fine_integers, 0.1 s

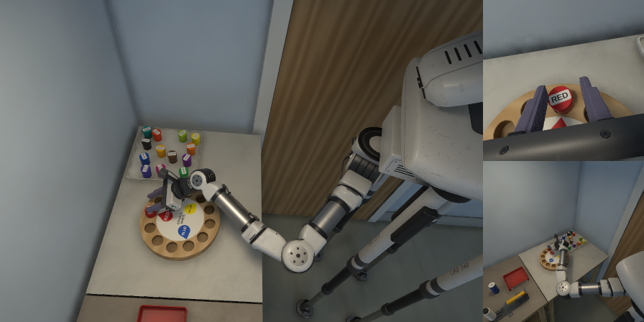R 874 276 90, 73 33 -60, 40 -91 -2, 42. Base. Camera 483 683 1029, 14 -59 -80, -94 -33 8
87353,27582,8965,-25885,-5360,-12907,4233,0,0,0

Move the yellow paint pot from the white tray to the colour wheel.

87382,23064,11134,-26140,-4819,-13036,4733,-1,1,0
